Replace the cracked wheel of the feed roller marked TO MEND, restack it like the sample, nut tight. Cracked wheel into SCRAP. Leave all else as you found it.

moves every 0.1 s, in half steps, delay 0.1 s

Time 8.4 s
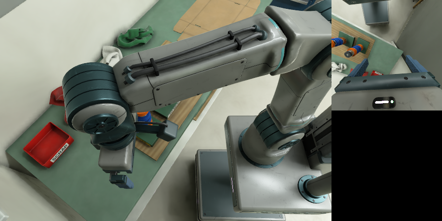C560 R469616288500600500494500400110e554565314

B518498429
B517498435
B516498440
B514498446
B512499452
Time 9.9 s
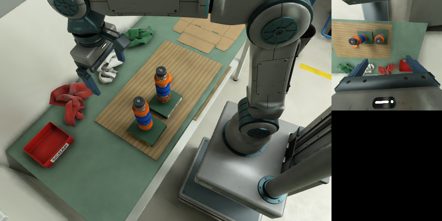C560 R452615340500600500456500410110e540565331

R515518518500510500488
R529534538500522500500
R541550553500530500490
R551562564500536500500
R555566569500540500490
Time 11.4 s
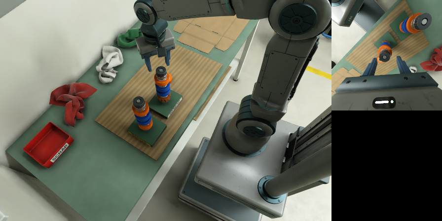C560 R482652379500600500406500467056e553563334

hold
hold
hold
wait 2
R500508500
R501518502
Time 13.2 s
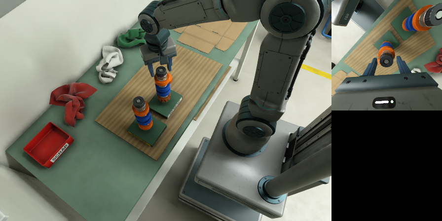C560 R483661379500600500406500466037e550563335

R498500501500500500490
R498500501500488500490
R498500501500466500490
R498500501500446500500
R500500500500438500500
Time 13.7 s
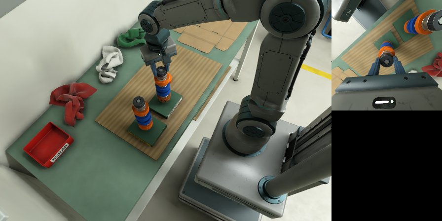C560 R483661379500600500411500454037e550563335

R500500500500422500500
R500500500500398500500
R500500500500380500500
R500500500500374500500
R501500502500374500500
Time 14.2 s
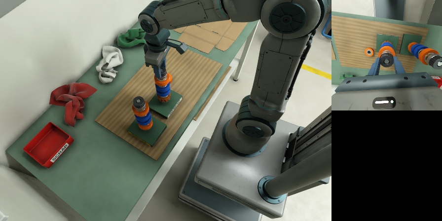C560 R483661379500600500483500401037e550563335

R501500502500372500500
R501500502499372498500
R501500502499372498500
R499500503500372500500
R499500503500372500500
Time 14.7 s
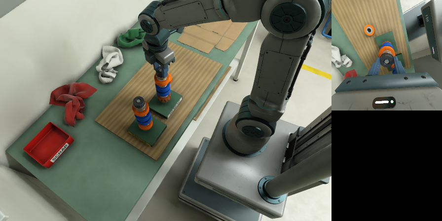C560 R483661379500600500581500441037e550563335

R499500503500372500500
R499500503500372500500
R499500503499372498500
R497500503499374498500
R497500503500400500500
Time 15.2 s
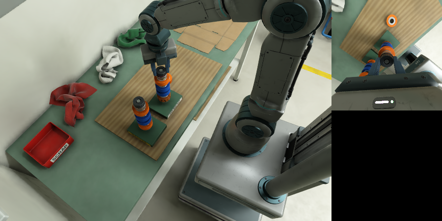C560 R483661379500600500589500545037e550563335

R497500503500446500500
hold
R497500503503498501500
hold
hold
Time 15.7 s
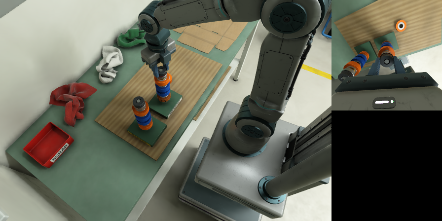C560 R483661379500600500576500565037e550563335

R500500500500500500500
hold
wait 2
R498500501500500500513
hold
hold
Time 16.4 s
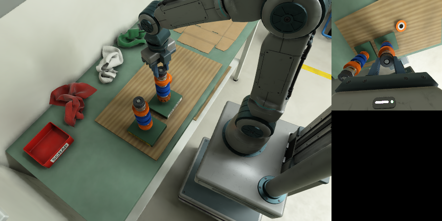C560 R483661379500600500575500566050e550563335

hold
R502500499500504500500
R501500502500540500500
R499500503500588500500
R497500503502618499500
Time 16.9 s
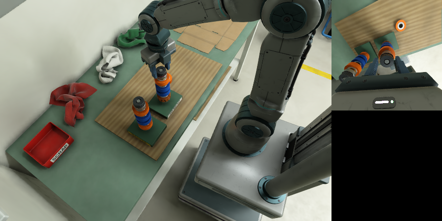C560 R483661379500600500586500552050e550563335

R498500501502626499500
R500500500501628502500
R500500500501628502500
R500500500500628500500
R500500500500628500500
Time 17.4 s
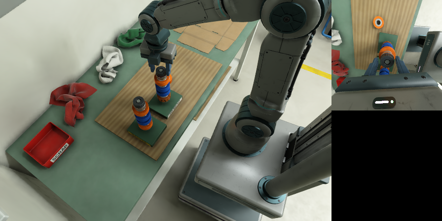C560 R483661379500600500585500448050e550563335

R500500500500628500500
R502498499500626500500
R500500500500626500500
R500500500500628500500
R500500500500628500500
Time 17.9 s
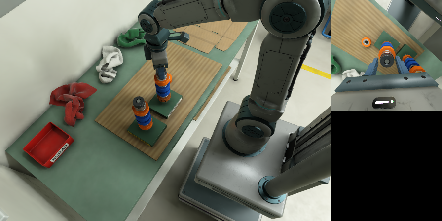C560 R483661379500600500492500400050e550563335

R500500500500628500500
R500500500500626500500
R500500500500626500500
R500500500500628500500
R500500500500628500500
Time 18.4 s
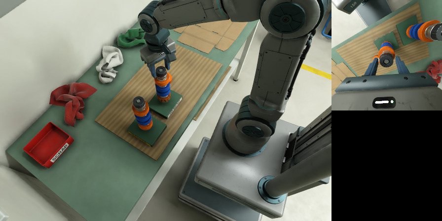C560 R483661379500600500407500462050e550563335

R500500500501628502500
R500500500501626502500
R500500500500626500500
R500500500500628500500
R500500500500628500500
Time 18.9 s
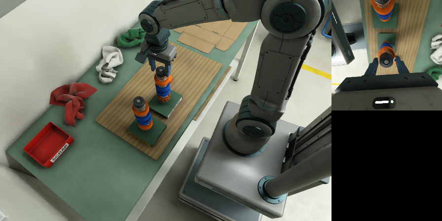C560 R483661379500600500424500565050e550563335

R500498500500628500500
R500500500500628500500
R501500502500624500460
R501500502500588500460
R500500500500540500460
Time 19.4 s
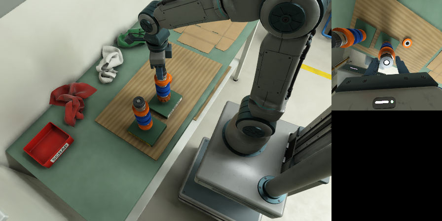C560 R483661379500600500522500597037e550563335

R501500502502508499490
R500500500502496499490
R500500500500460500490
R500500500500414500500
R501500502500382500500
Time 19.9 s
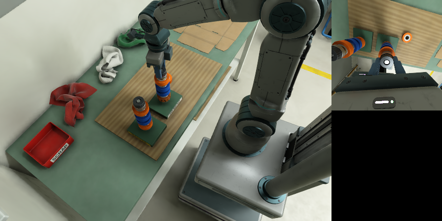C560 R483661379500600500522500598037e550563335

R501500502500374500500
R501500502500372500500
R499500503500372500500
R499500503500372500500
R499500503500372500500
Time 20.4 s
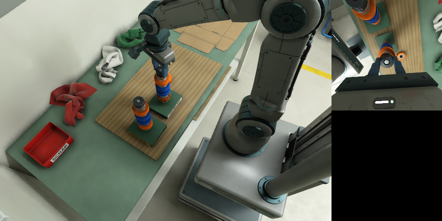C560 R483661379500600500419500558037e550563335

R499500503500372500500
R499500503500374500500
R499500503500374500500
R497500503500372500500
R497500503500372500500
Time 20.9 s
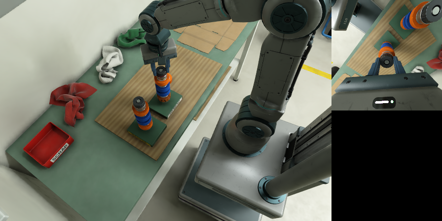C560 R483661379500600500411500454037e550563335

R497500503500372500500
R497500503500372500500
R497500503500372500500
R497500503500372500500
R496500501500372500500
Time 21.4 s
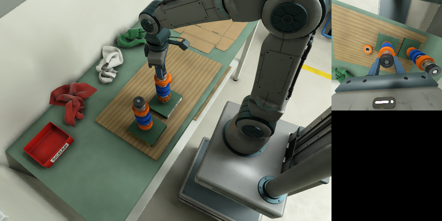C560 R483661379500600500501500400037e550563335

R496500501500372500500
R496500501500372500500
R496500501500374500500
R496500501500374500500
R498500501500372500500
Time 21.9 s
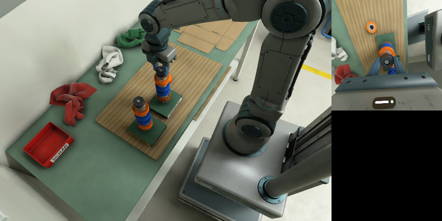C560 R483660379500600500584500446037e550563335

R498500501500372500500
R498500501500372500500
R498500501500376500500
R498500501500412500500
R498500501500458500500
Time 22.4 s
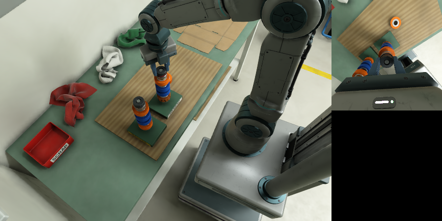C560 R483660379500600500581500558037e550563335

hold
hold
R500500500500502500513
hold
R500500500
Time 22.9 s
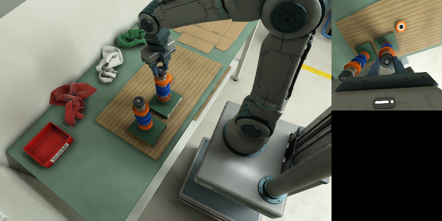C560 R483660379500600500576500565050e550563335

hold
R500500500500502500500
R500500500500540500500
R500500500500586500500
R500500500500618500500
R500500500500626500500
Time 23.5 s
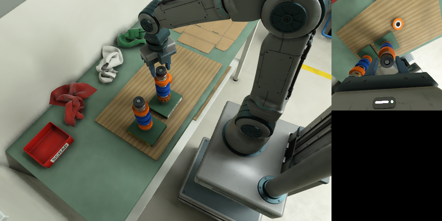C560 R483660379500600500595500533050e550563335

R500500500500628500500
R500500500500628500500
R500500500500628500500
R500500500500628500500
R500500500500628500500
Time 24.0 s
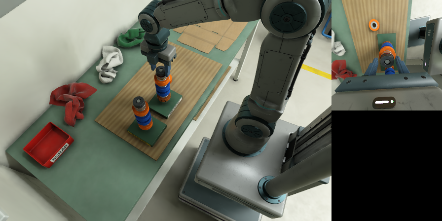C560 R483660379500600500572500430050e550563335

R500500500500628500500
R500500500500626500500
R500498500500626500500
R500498500500628500500
R500500500500628500500
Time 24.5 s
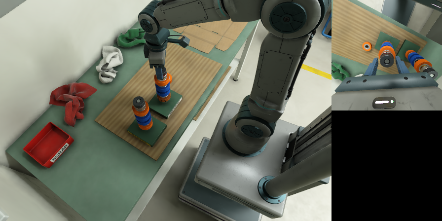C560 R483660379500600500470500405050e550563335

R500500500500628500500
R500500500500628500500
R500500500500628500500
R500500500500626500500
R500500500500626500500
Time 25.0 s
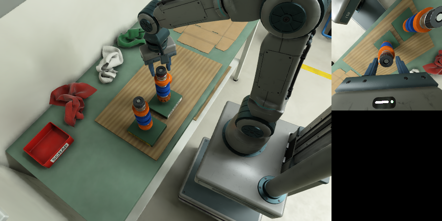C560 R483660379500600500401500484050e550563335

R500500500501628502500
R500500500501628502500
R500500500500628500500
R500500500500628500500
R500500500500628500500
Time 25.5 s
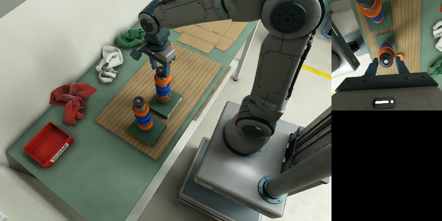C560 R483660379500600500441500581050e550563335

R502500499500626500500
R500500500500624500460
R500500500500588500460
R501500502502540499490
R501500502502508499490
